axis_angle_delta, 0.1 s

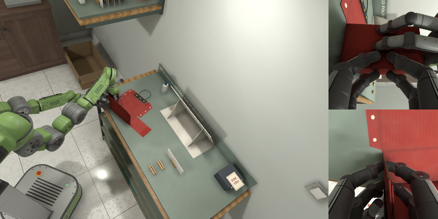R 671 -306 893, 11 -5 -99, -41 -91 1, 0, tips 18 -3 146, 18 8 146, -18 9 146, -18 -2 145. L 621 -282 895, 31 -95 0, 0 0 100, 9, tips 18 13 146, 18 -12 146, -18 -13 146, -18 13 147. Base. Camera -148 -765 2108, 58 7 -81, 33 -93 15

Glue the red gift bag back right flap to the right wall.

right position: 0.0 0.3 0.0; rotation: 0.64 0.52 -0.56 0.3; thumb: 0.0 2.0 -1.2; index: 0.0 -3.0 -1.8; middle: 0.0 -3.0 -1.9; ring: 0.0 2.6 -1.6
left position: 0.0 -0.2 0.0; rotation: 0.66 0.42 -0.62 0.1; gripper: 1.1; thumb: 0.0 0.0 0.1; index: 0.0 -0.1 0.0; middle: 0.0 0.0 0.0; ring: 0.0 0.0 0.0
base: 0.0 0.0 0.0
